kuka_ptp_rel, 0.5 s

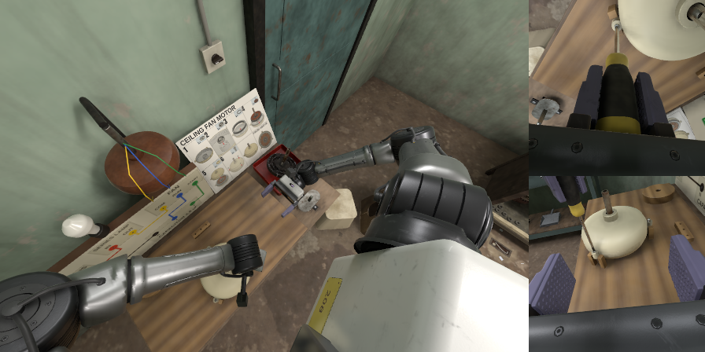R joints -20 60 -28 106 -24 47 -129, 278 -254 1002, 26 96 -9, 97 -26 0, 92. L joints 89 -8 -129 117 -111 56 -121, 250 -57 1017, 0 0 -100, 96 29 0, 29. Torso joints 547. Base. Camera 193 -52 1675, 23 -37 -90, -85 -53 0

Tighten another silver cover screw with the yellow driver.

R: PTP_REL {A1 0.10, A2 -0.03, A3 -0.04, A4 -0.02, A5 -0.03, A6 -0.01, A7 0.05}
L: PTP_REL {A1 -0.34, A2 1.62, A3 2.13, A4 1.15, A5 0.39, A6 2.49, A7 9.94}
L: GRIP(0.0)
